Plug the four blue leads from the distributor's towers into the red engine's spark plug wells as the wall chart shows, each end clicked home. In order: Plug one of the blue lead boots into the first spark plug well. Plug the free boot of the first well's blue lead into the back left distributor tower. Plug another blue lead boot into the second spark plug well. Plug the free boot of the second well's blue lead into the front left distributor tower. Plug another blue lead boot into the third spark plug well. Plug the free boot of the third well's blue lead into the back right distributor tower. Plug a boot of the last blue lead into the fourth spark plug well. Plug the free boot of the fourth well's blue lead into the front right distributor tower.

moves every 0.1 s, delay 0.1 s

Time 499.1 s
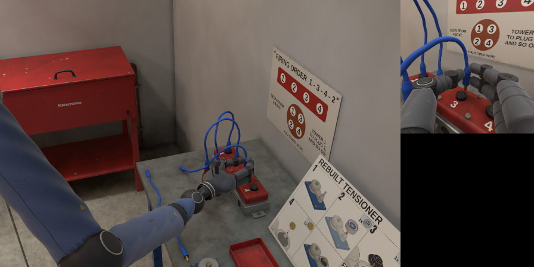C533 R541716542566499575575494434007t500484676i515512678m485514679e449661390

hold
hold
R499503500500500502500
R499507500500500504500
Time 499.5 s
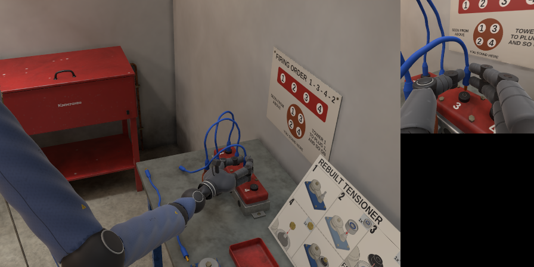C533 R541716542565500576575494435007t500484676i515512678m485514679e449661390

R499508500
R499507500
R498507501e501502504
R498505501
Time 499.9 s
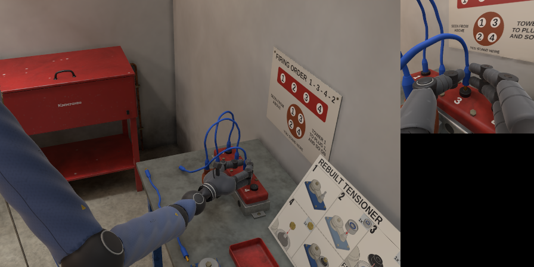C533 R541721542565502576576496435007t500484676i515512678m485514679e449662391

R498503500
R498502500
hold
hold
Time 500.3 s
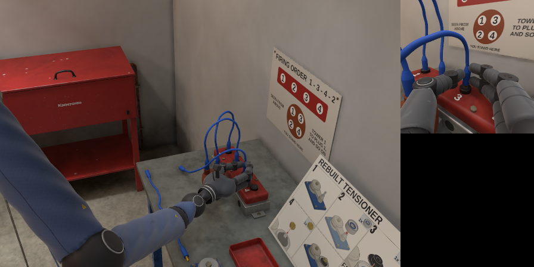C533 R541722542565501576576496435007t500484676i515512678m485514679e449662391

hold
Rm500488495
Rt500509496i500495497m500492496
Rt500501499i500502499m500500498
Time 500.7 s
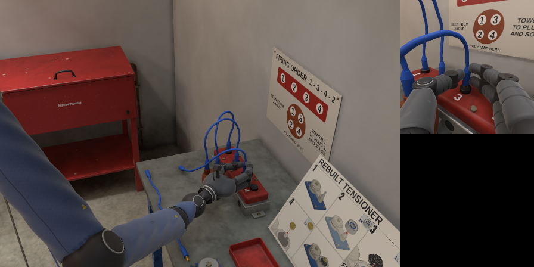C533 R541722542565501576576496435007t500484676i515512678m485514679e449662391

Rt500496500i500507500m500505499
Rt500495501i500507501
Rt500495501i500506501m500504500
R499498501499500501500i500502500
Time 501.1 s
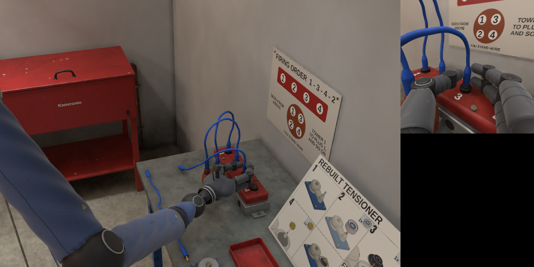C533 R541722542565502576576496435016t500480677i515519678m485519678e449662391

R500497502496500504500t500499500m500501500
R501496503494501508500t500506500i500495500m500496500
R501496502493501509500
R500496502494500507500t500501499m500496500
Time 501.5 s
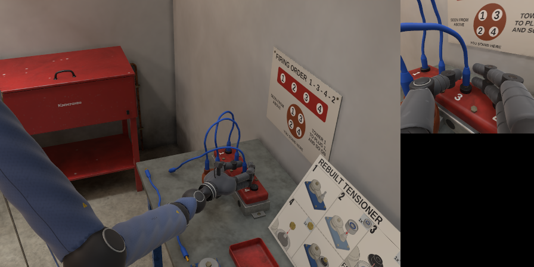C533 R542722542566511575575499434015t500481677i515518678m485518678e451658389

Ri500495500m500501500
Ri500495500
Ri500495500m500501500
Ri500494500
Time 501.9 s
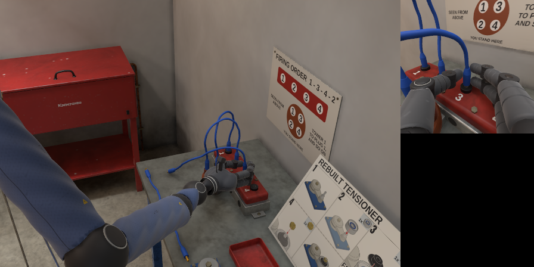C533 R542722543565517574575500434013t500480676i515513678m485518678e452656388

R499498500t500503499i500497499m500497499
Rt500509497i500494497m500493498
Rt500514494i500491495m500490496
hold
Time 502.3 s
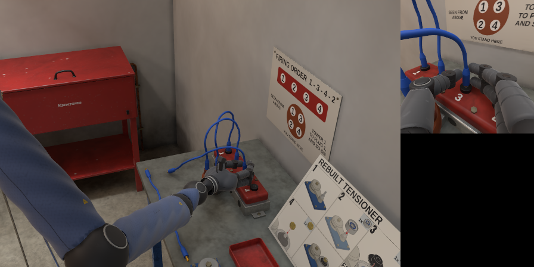C533 R542722543565517574575500434010t500480676i515511678m485516677e452656388

Rt500514495i500489495m500491497
hold
hold
R500498502498500503500t500513495
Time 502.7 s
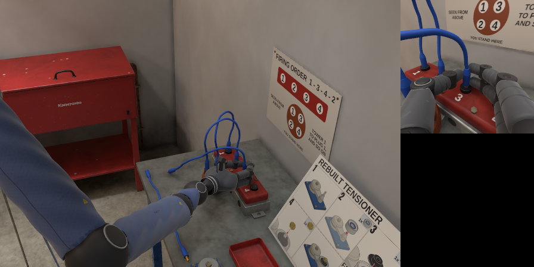C533 R542722543565517574575500434008t500482676i515511678m485515677e452656388

R501498502495500506500
R501499502495500505500
R500502502497500503500t500515494i500487495m500490496e506493501
R499506501498500502500t500517493i500486494m500488495
